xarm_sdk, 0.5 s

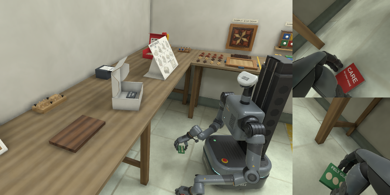R 458 -50 219, 3 1 -100, 100 -8 3, 51, tips 17 9 124, 26 77 125, 6 77 124, -15 76 121. L 471 255 16, 1 -2 -100, -78 63 -2, 76, tips 17 0 123, 28 -93 124, 6 -93 124, -13 -40 67. Base. Camera 802 1216 1395, -3 -88 -47, -100 2 2
right.set_servo_cartesian([457.7, -50.1, 219.2, 178.3, -0.9, 85.5])
right.set_gripper_position(456)
right.move_thumb(16.6, 9.0, 123.8)
right.move_index(26.2, 76.7, 125.2)
right.move_middle(5.6, 77.2, 124.5)
right.move_ring(-15.2, 76.5, 120.9)
left.set_servo_cartesian([470.9, 255.4, 15.8, -178.7, -0.8, -128.9])
left.set_gripper_position(677)
left.move_thumb(17.2, -0.3, 123.2)
left.move_index(27.8, -93.2, 124.3)
left.move_middle(5.6, -93.3, 124.5)
left.move_ring(-13.1, -40.1, 67.2)
base.move(0.0, 0.0, 0.0)

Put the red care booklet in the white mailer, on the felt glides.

right.set_servo_cartesian([457.7, -50.2, 219.5, 178.3, -0.9, 85.5])
right.set_gripper_position(322)
right.move_thumb(17.1, 14.9, 123.8)
right.move_index(26.2, 73.4, 124.9)
right.move_middle(5.6, 76.0, 124.2)
right.move_ring(-16.2, 75.9, 120.9)
left.set_servo_cartesian([472.0, 253.8, 10.7, -179.8, -0.9, -128.8])
left.move_thumb(16.1, -0.3, 124.2)
left.move_index(27.7, -93.3, 124.3)
left.move_middle(5.6, -93.1, 123.7)
left.move_ring(-12.9, -39.8, 66.9)
